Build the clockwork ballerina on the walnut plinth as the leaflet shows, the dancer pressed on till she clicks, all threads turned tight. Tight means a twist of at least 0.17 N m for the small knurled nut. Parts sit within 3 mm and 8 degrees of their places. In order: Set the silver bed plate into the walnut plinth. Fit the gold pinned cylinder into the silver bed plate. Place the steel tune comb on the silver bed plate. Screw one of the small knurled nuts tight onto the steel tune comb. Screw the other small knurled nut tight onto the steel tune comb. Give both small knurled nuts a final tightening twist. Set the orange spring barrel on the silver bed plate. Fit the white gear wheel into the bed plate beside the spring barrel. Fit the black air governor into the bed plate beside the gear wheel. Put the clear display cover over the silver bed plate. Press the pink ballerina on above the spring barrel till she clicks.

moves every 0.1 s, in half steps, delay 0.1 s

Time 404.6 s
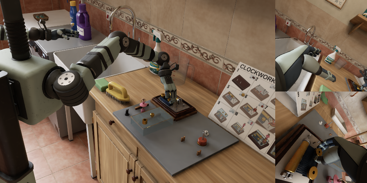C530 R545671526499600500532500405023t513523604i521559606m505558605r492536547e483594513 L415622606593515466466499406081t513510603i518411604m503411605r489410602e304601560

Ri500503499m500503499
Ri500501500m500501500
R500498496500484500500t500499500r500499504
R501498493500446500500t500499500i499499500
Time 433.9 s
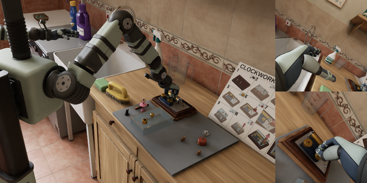C530 R545672528500600501582500557000t522542599i518548604m505552605r492535548e487568491 L415622606593515466466499406081t513510603i518411604m503411605r489410602e304601560

Rt490474506m499510500
Rt488471505m499506500
Rt487469504
R501506482498500501500t486474501
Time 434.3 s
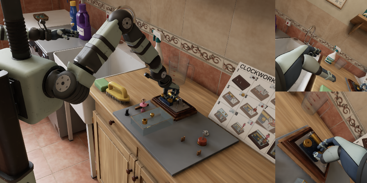C530 R545671527500600500583500556026t517522604i520560605m505561605r492533555e487567491 L415622606593515466466499406081t513510603i518411604m503411605r489410602e304601560

Rt496495500
Rt502506500
Rt504510501
Rm500499500
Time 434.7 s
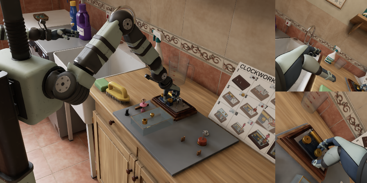C530 R545672526499600500582501557036t510512604i520560605m505561605r492534555e487568491 L416622606593516466466499406081t513510603i518411604m503411605r489410602e304601560

Ri500501500
hold
R499500498500486500500i499501500
R499500498500454500500
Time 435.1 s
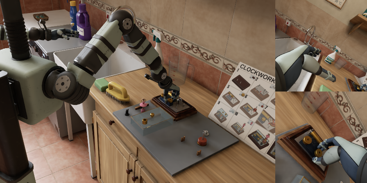C530 R545672526499600500582501558030t512518605i520560605m505560605r492534555e487568491 L415622606593515466466499406081t513510603i518411604m503411605r489410602e304601560

R501500497500430500500
R503500497501420502500
R502498495503434501500
R500498496502466499500i501500500
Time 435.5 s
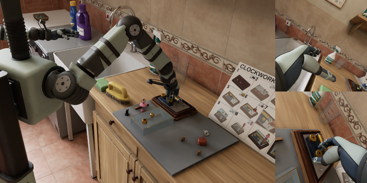C530 R545672526499600499545501589031t512517605i519561605m505560605r492534555e495570484 L415622606593516466466499406081t513510603i518411604m503411605r489410602e304601560

hold
hold
R497498499500500500500
hold
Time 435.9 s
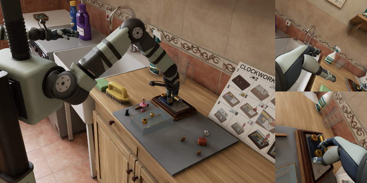C530 R545672526499600500537500593031t512517605i520561605m505560605r492534555e498572482 L415622606593515466466499406081t513510603i518411604m503411605r489410602e304601560

Rt500505499i500497500m500498500
Rt500507499i500495500m500496500
Rt500506500i500495500m500496500
Rt500504500i500495500m500496500
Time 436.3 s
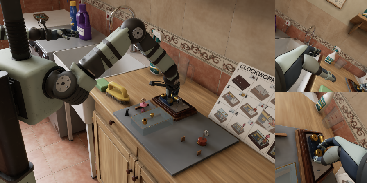C530 R545672526499600500537501593023t512522604i520558605m505558605r492534555e498572482 L416622606593516466466499406081t513510603i518411604m503411605r489410602e304601560

Rt500499500i500495500m500496500
Ri500494500m500498500
Rt501506498i499497499m500498499
Rt502520494i498493497m500493497r500501498
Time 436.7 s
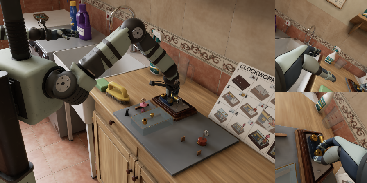C530 R545672526499600500537500593021t512521605i521553606m505555605r492534555e498572482 L415622606593516466466499406081t513510603i518411604m503411605r489410602e304601560

Rt503526491i498491496m500490496r500500497
Ri498490496
Ri498488496r500500498
Rt503523491m499489495r500500498
Rt503524491r500500498
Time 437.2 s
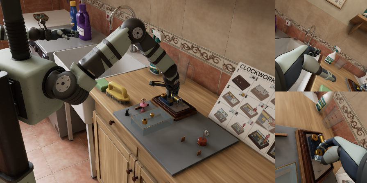C530 R545672526499600500537501593017t512525604i520554605m505555605r492534552e498572482 L415622606593516466466499406081t513510603i518411604m503411605r489410602e304601560

Rt504525490r500500498
Ri498487496r500500498
Rt504526489m501488495r500500498
Rt504529487i498485494m500487494r500501498
Rt505530486m500486494
Rt505531486i498484494
Rr500501499
Ri497485494
hold
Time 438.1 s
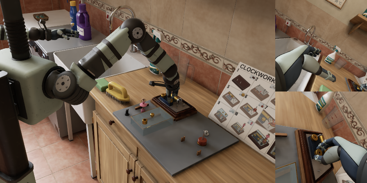C530 R545672526499600500537501593016t512525604i521553605m505554604r492535547e498572482 L415622606593516466466499406081t513510603i518411604m503411605r489410602e304601560

R500498500500508500500
R500498500500524500500
R499498498500536500500
R501500497500540500500
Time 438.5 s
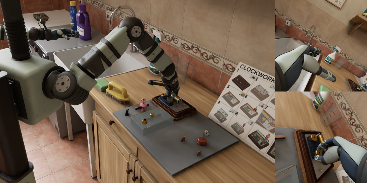C530 R545672526499600500547501589016t510525604i520553605m505554605r492536547e497571483 L415622606593516466466499406081t513510603i518411604m503411605r489410602e304601560

R501500497500540500500
R501498497500540500500
R503500497500542500500t511531486m500484493r500501500e468496532
R503500497499542498500
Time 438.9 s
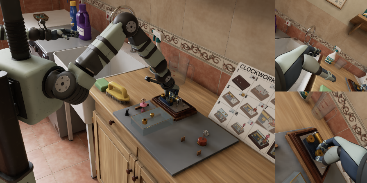C530 R545672526499600500570501572015t505526603i520551604m505556605r492536547e492569487 L415622606593515467466499406081t513510603i518411604m503411605r489410602e304601560

R502498495499534498500t515531485i498488495m499483492
R504498494500520500500
hold
Rt513531485m498482491
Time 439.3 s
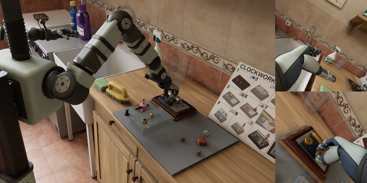C530 R544672527499600500582500557015t508526604i520550604m507556605r492537547e487568492 L415622606593515466466499406081t513510603i518411604m503411605r489410602e304601560

hold
hold
Rt510525490i498491497m497484493
Rt504510497i499497499m498494498
Rt499500500i500501500m500500501
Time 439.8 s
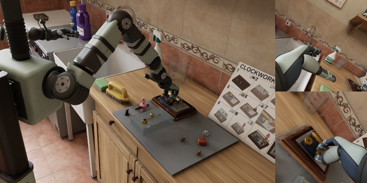C530 R545672526499600500582500557015t510525604i521550604m507556605r492537547e487568492 L415622606593515466466499406081t513510603i518411604m503411605r489410602e304601560

Rt499500500m501500500
R503500492t499500500i500501500m501501500
Rt500500499
Rt500499499i500502499m500503499
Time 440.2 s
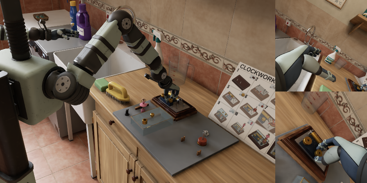C530 R545672526500600500582500557020t509523604i521553605m508558606r492537547e487568492 L415622606593515466466499406081t513510603i518411604m503411605r489410602e304601560

Rt501494500i500506500m500506500r500499502
Rt502493500i499508500m499505500r500498505
Rt503496501i498508501m498502500r500498506
R499500498500496500500i499503501m499499500r500499505
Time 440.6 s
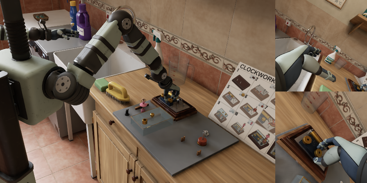C530 R545672526499600500583500556031t510517604i521559605m507563605r492535550e487568492 L415622606593515466466499406081t513510603i518411604m503411605r489410602e304601560

R499500498500470500500m499499500r500499504
R499500498500440500500t501501500m499499500
R501500497500422500500
R501500497500422500500
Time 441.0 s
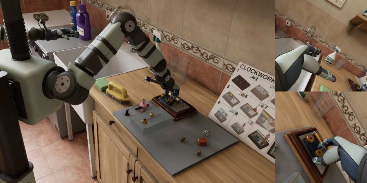C530 R545672526499600500563501578032t512517605i520561605m505562605r492534555e491569488 L415622606593515466466499406081t513510603i518411604m503411605r489410602e304601560

R501498497500448500500
Rm500499500
Ri499499500
hold
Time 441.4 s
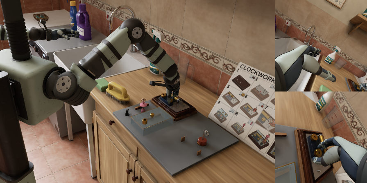C530 R545672526499600499537501593031t512518604i520561605m505561605r492534555e497572483 L416622606593516466466499406081t513510603i518411604m503411605r489410602e304601560

R498500496503500501500t500501500i500498500m500499500
R498500496t500504500i500495500m500496500
R501498497500500500500i500494500m500495500
Rt500504500i500494500m500495500
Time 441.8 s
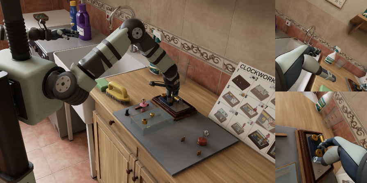C530 R545672526499600500537500593026t512520604i520558606m505559605r492534555e498572482 L415622606593516466466499406081t513510603i518411604m503411605r489410602e304601560

Rt500504500i500494500m500495500
Rt500504500i500499500m500495500
Rt500504499i500496499m500498499
R498500496t502517495i499491497m500493497r500500498
Rt503523491i498487495m500490495
Rr500500497
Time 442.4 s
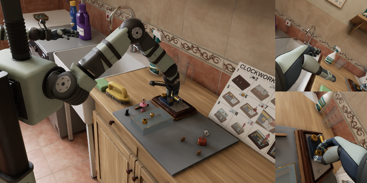C530 R545672526499600500537501593018t513524604i521553606m505555605r492534554e498572483 L415622606593516466466499406081t513510603i518411604m503411605r489410602e304601560

Rt502522492i497486495m499488495
Rt502522492r500500498
Rt502523491r500500498
Rt503524491i498486495m500488495r500500498
Rt503525490r500500498
Ri498485495r500500498
Rt504526490m500487495r500501498
Rt504526489m500487494
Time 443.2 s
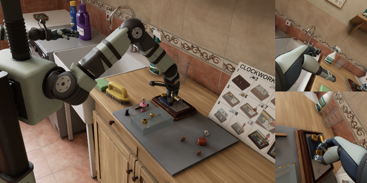C530 R545672526499600500537501593016t512524604i520553606m504554605r492534549e498572483 L415622606593516466466499406081t513510603i518411604m503411605r489410602e304601560

Rt504527489i497484494r500501499
Rt504528488m500486494r500501499
hold
Rt504529487
R499500498500502500500i497483493m500486493r499501499
R499500498500514500500t504530487
R499498498500530500500t504530486i497482493m501485493
R499498498500538500500t505531486m501485493
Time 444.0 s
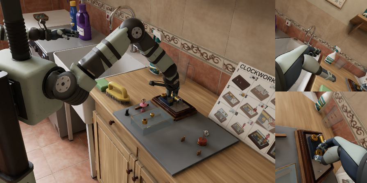C530 R545672526499600500540501592016t512525604i520552605m504553605r491536547e497572483 L415622606593516466466499406081t513510603i518411604m503411605r489410602e304601560

R499500498500540500500
R499500498500540500500
R500498496500542500500t510531485i496484493
R500500496500542500500
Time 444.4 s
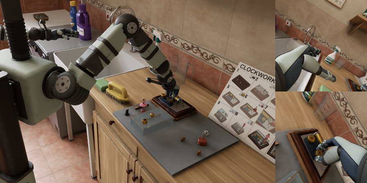C530 R545672526499600500564501576015t507525604i521550605m506555605r491536547e492569487 L415622606593515466466499406081t513510603i518411604m503411605r489410602e304601560

R502500495498538501500t514531486m498482492
R502500495498526501500
R505500491t515531485i498487494m499481491
Rt506530485i499488495m500479490
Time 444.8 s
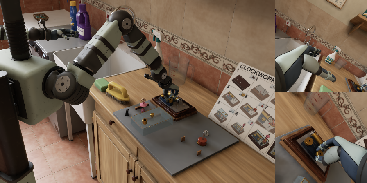C530 R544672527499600500581501558012t513527604i518547604m504555606r491536547e487568491 L415622606593515467466499406081t513510603i518411604m503411605r489410602e304601560

Rt497514493i499489496m501484493
hold
Rt495515492i499488495
Ri499487494m496485493
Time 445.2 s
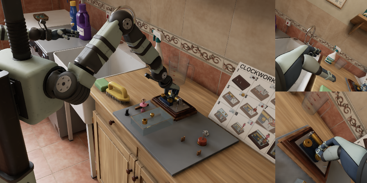C530 R545672528499600501582500557000t522542599i517544604m509550604r491536547e487568492 L415622606593515467466499406081t513510603i518411604m503411605r489410602e304602560

Rt495516491i498486494m496484492
Rt495515492
Rt494508496i494490495m496489494r501499502
Rt493491503i498502499m498499498r501499504
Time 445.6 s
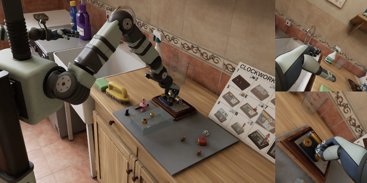C530 R545672528499600501582500557000t523542599i521546605m507550605r491536547e487568491 L416622606593515466466499406081t513510603i518411604m503411605r489410602e304602560

R498500484t491478505i501511500m499509500r501497506
Rt491476505i501512500m500510500r500498506
Rt489472506i501511501m499510501r500499505
Rt488470506m500505501
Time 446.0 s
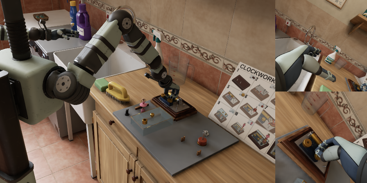C530 R545671528499600501582500557004t523539599i520555605m506557605r492533552e486568491 L415622606593515466466499406081t513510603i518411604m503411605r489410602e304602560

Rt487476502m500501500
Rt496495500m500499500
R501502502500500500500t501505500
R498500501500496500500t503508500
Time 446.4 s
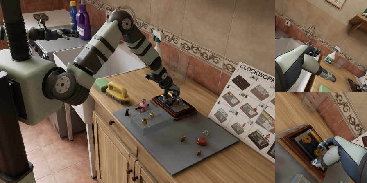C530 R545672525499600500582501557039t510509604i520561606m506561605r492534555e487568491 L416622606593516466466499406081t513510603i518411604m503411605r489410602e304601560

R497500499500470500500t502506500
R498500496500440500500t501503500
R502500495502424499500
R503500497502422499500
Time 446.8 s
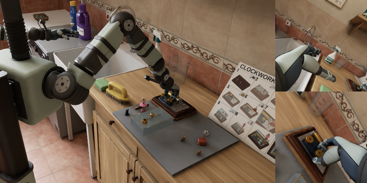C530 R545672526499600499568501573031t512517605i520561606m505561605r492534555e491569488 L415622606593515466466499406081t513510603i518411604m503411605r489410602e304601560

R501498497500448500500
R499498498500480500500
hold
hold
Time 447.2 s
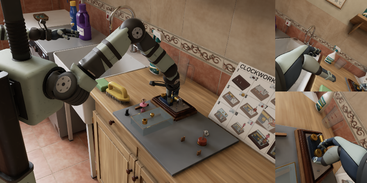C530 R545672526499600500537501593030t512518605i520561606m505561605r492534555e498572482 L416622606593516466466499406081t513510603i518411604m503411605r489410602e304601560

Rt500502500i500497500m500498500
Rt500505500i500494500m500495500
Ri500494500m500495500
Rt500505500i500494500m500495500
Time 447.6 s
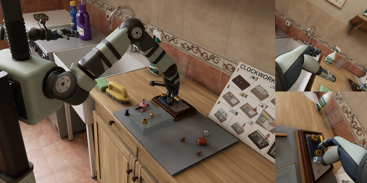C530 R545672526499600500537501593027t512520605i520558606m505559605r492534555e498572482 L415622606593516466466499406081t513510603i518411604m503411605r489410602e304601560

Rt500505500i500494500m500495500
Rt500499500m500495500
Rt501511497i499494498m500495498
Rt503524491i498489495m499490495r500500498
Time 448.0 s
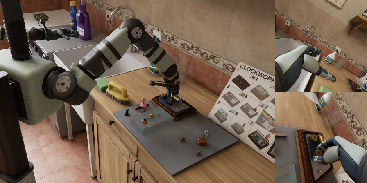C530 R545672526499600500537500593020t512521605i521553606m505554606r492534555e498572482 L415622606593515466466499406081t513510603i518411604m503411605r489410602e304601560

R498500496t504535484i497484493m499486492
Rt504533485r500500497
Ri497483493m500485493
Rr500500498
Rr500500498
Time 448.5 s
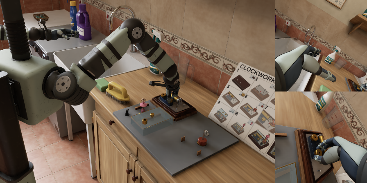C530 R545672526499600500537501593016t513524604i522552605m505553605r492534552e498572482 L415622606593516466466499406081t513510603i518411604m503411605r489410602e304601560

hold
Rr500500498
hold
Rr500500498
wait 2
Rr500501499
hold
R499498498500514500500
R497498499500530500500
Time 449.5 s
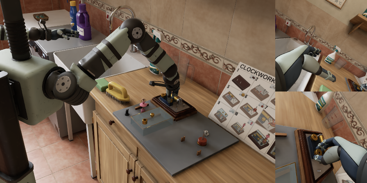C530 R545672526499600500537501593015t513524604i523552605m505553605r492534548e498572482 L416622606593516466466499406081t513510603i518411604m503411605r489410602e304601560

R497498499500538500500t505532485i494483493r499501499
R499498498500540500500
R501498497500540500500
R503498497500542500500t511532485m499483492r500501500
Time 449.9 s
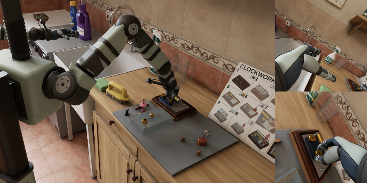C530 R545672526499600500559501581016t508525604i519552605m505554605r491535547e493570485 L415622606593515467466499406081t513510603i518411604m503411605r489410602e304601560

R505500496500542500500
R504500494500540500500t516532485i499485494
R503498492497526499500
R503498492497512499500t519533484m498482491
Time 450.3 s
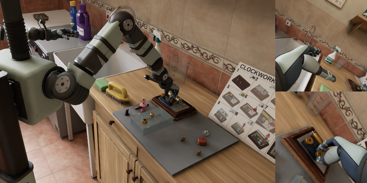C530 R545672527499600501579500561015t503525603i519549605m506555605r491536547e488568490 L415622606593515467466499406081t513510603i518411604m503411605r489410602e304601560

R505500491
Rt505530485i497488495m498478489
Rt495514493m499484493
Ri497489495
